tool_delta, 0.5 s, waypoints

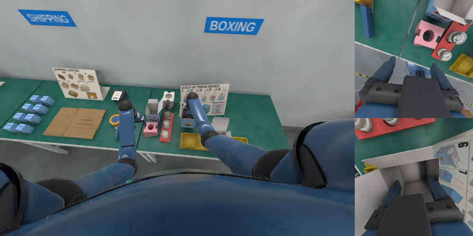R 98 828 502, -1 100 -1, 11 1 99, 74. L -281 753 380, 0 100 0, 99 0 12, 94. Base. Camera 990, 0 87 50, 100 0 0

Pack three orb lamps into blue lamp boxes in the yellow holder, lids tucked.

R476507484502500518506 L500500500
